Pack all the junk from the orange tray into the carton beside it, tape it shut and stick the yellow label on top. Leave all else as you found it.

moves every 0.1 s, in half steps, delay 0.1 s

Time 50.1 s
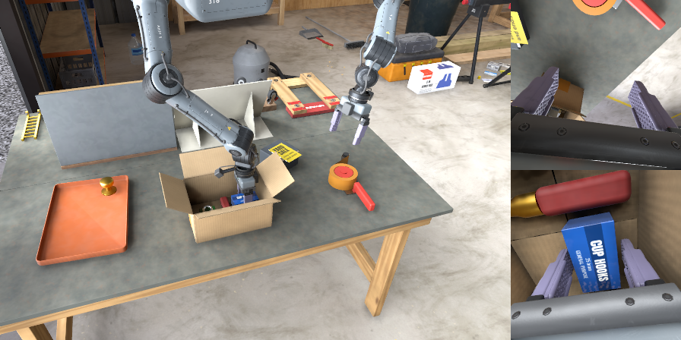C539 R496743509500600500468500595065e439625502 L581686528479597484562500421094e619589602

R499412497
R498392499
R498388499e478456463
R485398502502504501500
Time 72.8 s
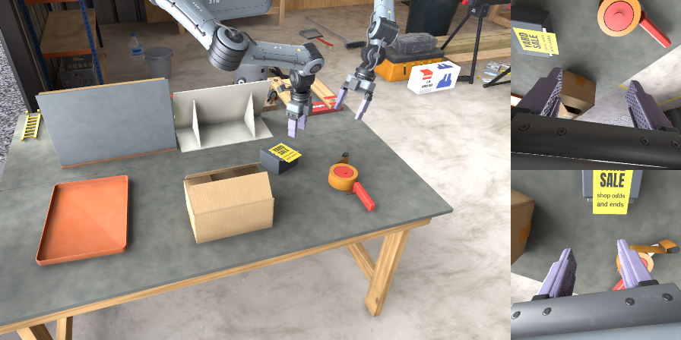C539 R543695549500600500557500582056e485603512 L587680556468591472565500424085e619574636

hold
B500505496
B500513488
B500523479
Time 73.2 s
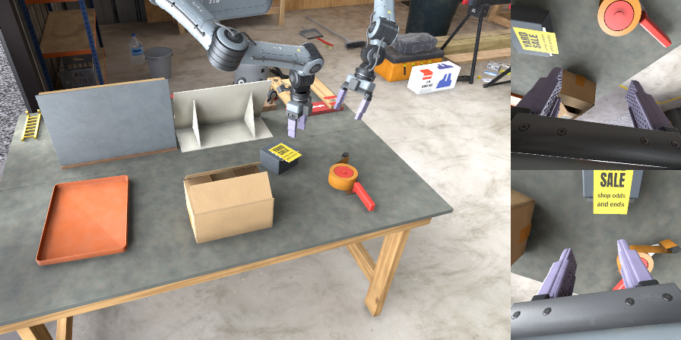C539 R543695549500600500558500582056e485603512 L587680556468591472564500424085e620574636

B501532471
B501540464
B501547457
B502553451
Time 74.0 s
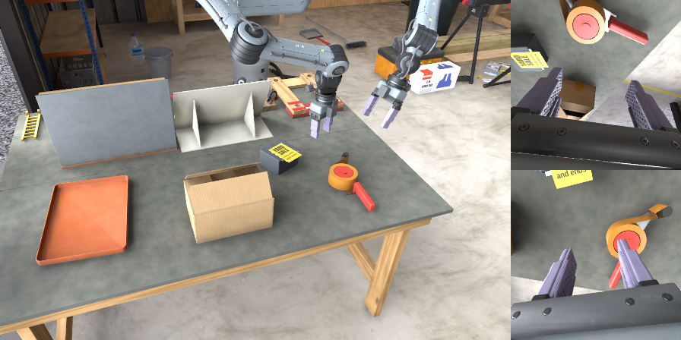C539 R566695547500600500576500565056e501603525 L611680543462591481544500410085e662574613

B503569437
B503568438
B503565441
B503561444
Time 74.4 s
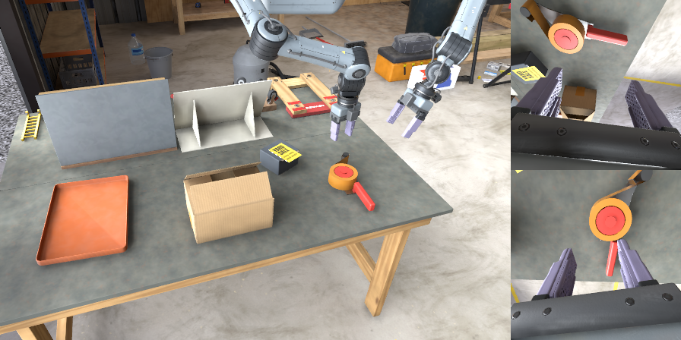C539 R584695542500600500587500549056e515603532 L627680529459591489526500403085e691574588

B503557448
B502551453
B502544459
B501537466
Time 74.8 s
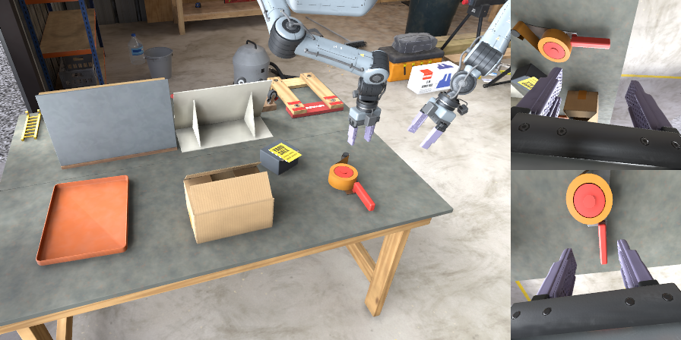C539 R598695534500600500594500535056e529603536 L639679515458591495510500401085e710574563

B500528474
B500519482
B500510491
hold
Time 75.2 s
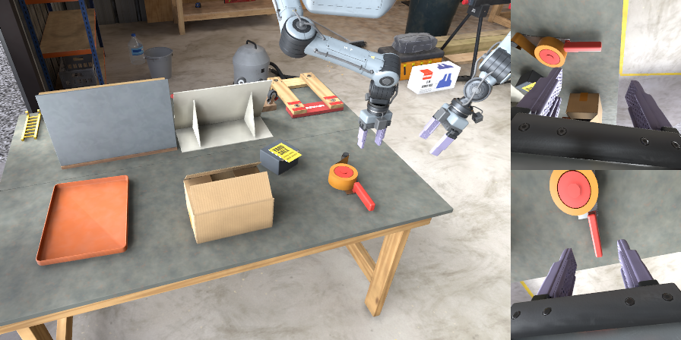C539 R605695530500600500596500527056e536603537 L643679507458591499502500400085e719574548

hold
hold
hold
hold
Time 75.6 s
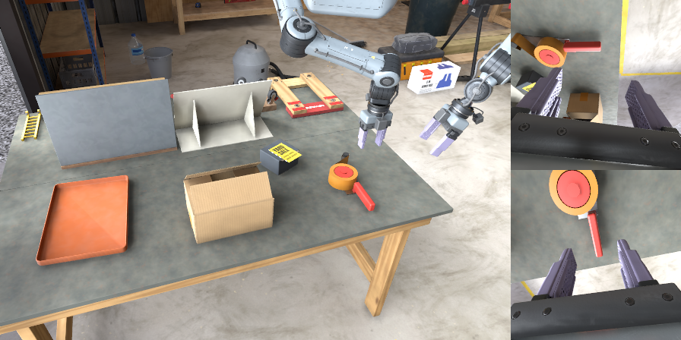C539 R604695529500600500596500526056e536603537 L643680507458591499501500400085e719574548

R500504500 L500504500
R500516500e500516500 L500516500e500516500
R500530500e500532500 L500530500e500532500
R499542502e500542500 L499544502e500542500
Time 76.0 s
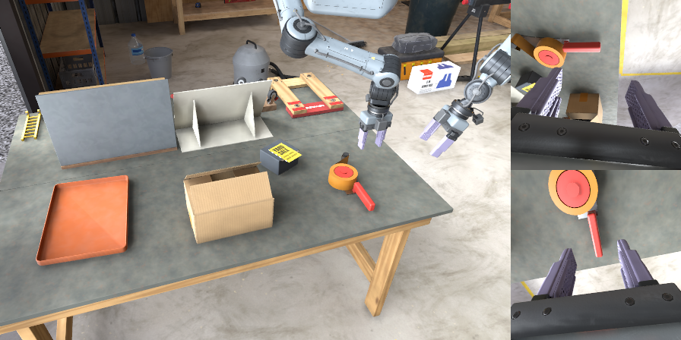C539 R605697529500600500596500526056e536605537 L643681506458591499501499400085e719575547

R500552500e501546503 L500552500e499546497
R500552500e501546503 L500550500e499546497
R500542500e500542500 L500540500e500540500
R501536498e500538500 L500538500e502540501
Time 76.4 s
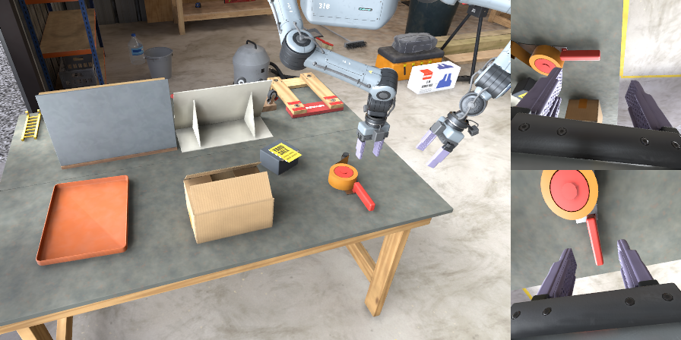C539 R605707529500600500596500526056e536615538 L643692507458591499501500400085e719585547

R501538498e500538500 L500538500e500540500
R500538500e500538500 L500538500e500538500
R500538500e498538499 L500536500e500538500
R500530500e498536496 L500530500e502536504
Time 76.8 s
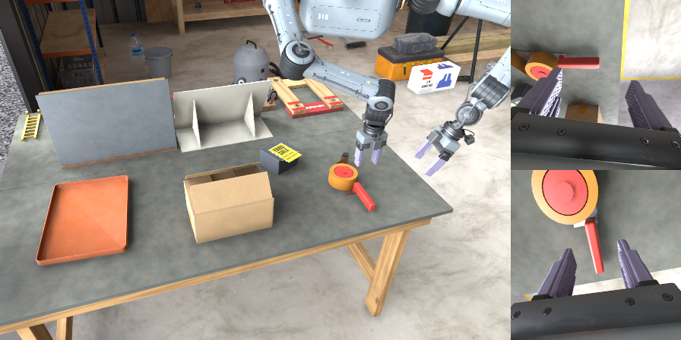C539 R605716529500600500596500526056e536623538 L643700506458591499501500400085e719594547

R500516500e498524496 L500516500e502524504
hold
R500500500
hold
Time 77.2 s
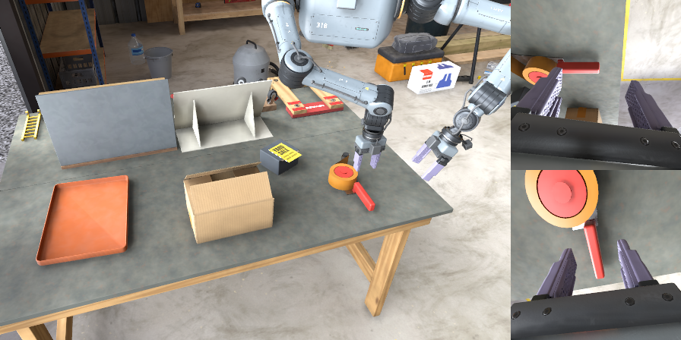C539 R605720529500600500597500526056e536628537 L643704507458591499501500400085e720599548

hold
R495522497
R492542495
R489548495500502500500
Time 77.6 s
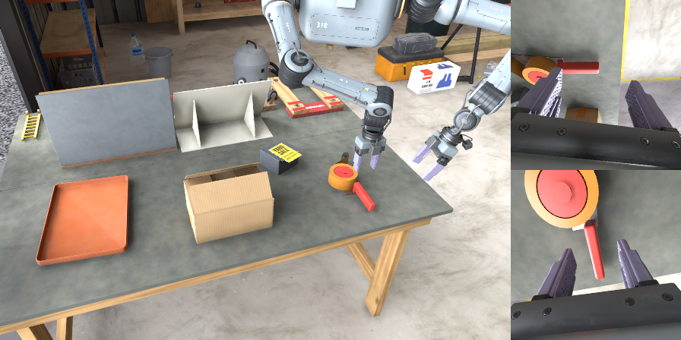C539 R604722529500600500596500526056e536629537 L643704506458591499501500400085e720599548

R489544495
R493528496
hold
hold
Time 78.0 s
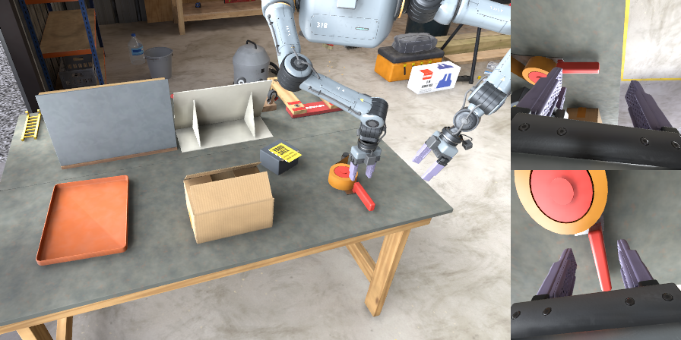C539 R602730528500600500597500525056e536633539 L643704507458591499501500400085e719599548

hold
R502538501
R502574501
R501572503e519538531
